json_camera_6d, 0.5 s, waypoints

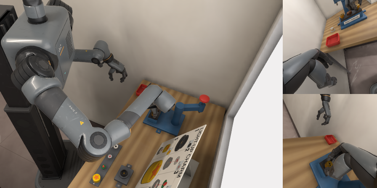R 64 96 1116, -5 71 71, -7 -71 70, 17, tips 17 30 123, 25 64 124, 6 64 124, -13 41 58. L -147 -89 1325, -17 70 69, -98 -7 -17, 40, tips 17 -18 123, 26 -75 124, 6 -75 125, -13 -40 67. Base. Camera 932, 6 -70 -71
{"right": {"position": [0.064, 0.096, 1.116], "rotation": [-0.996, 0.014, -0.083, -0.068, -0.708, 0.703], "gripper": 0.017, "thumb": [0.017, 0.030, 0.123], "index": [0.025, 0.064, 0.124], "middle": [0.006, 0.064, 0.124], "ring": [-0.013, 0.041, 0.058]}, "left": {"position": [-0.147, -0.089, 1.325], "rotation": [0.070, 0.710, -0.701, -0.983, -0.068, -0.168], "gripper": 0.040, "thumb": [0.017, -0.018, 0.123], "index": [0.026, -0.075, 0.124], "middle": [0.006, -0.075, 0.125], "ring": [-0.013, -0.040, 0.067]}, "base": [0.000, 0.000, 0.000]}

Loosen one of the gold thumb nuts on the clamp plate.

{"right": {"position": [0.066, 0.095, 1.116], "rotation": [-0.323, 0.664, -0.674, -0.945, -0.266, 0.190], "gripper": 0.003, "thumb": [0.020, 0.053, 0.115], "index": [0.024, 0.050, 0.121], "middle": [0.006, 0.053, 0.120], "ring": [-0.013, 0.042, 0.057]}, "left": {"position": [-0.147, -0.089, 1.325], "rotation": [0.070, 0.710, -0.701, -0.983, -0.069, -0.168], "gripper": 0.041, "thumb": [0.017, -0.018, 0.123], "index": [0.026, -0.075, 0.124], "middle": [0.006, -0.075, 0.125], "ring": [-0.013, -0.040, 0.066]}, "base": [0.000, 0.000, 0.000]}
